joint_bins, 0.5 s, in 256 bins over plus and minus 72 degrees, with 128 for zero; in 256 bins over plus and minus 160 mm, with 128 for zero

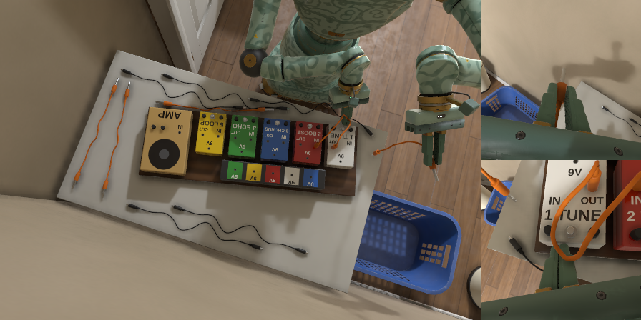R joints 80 10 -75 114 77 -119 -70, 505 54 861, 54 22 -81, 34 -94 -3, 0. L joints 113 30 -68 101 84 -130 -63, 665 188 1152, 84 28 -46, 32 -95 1, 12. Torso joints 196. Base. Camera 881 -228 1944, -17 -3 -98, -17 98 0

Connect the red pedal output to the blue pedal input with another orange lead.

128 128 128 128 128 128 128 12 128 128 128 128 128 128 128 0 128 128 128 128
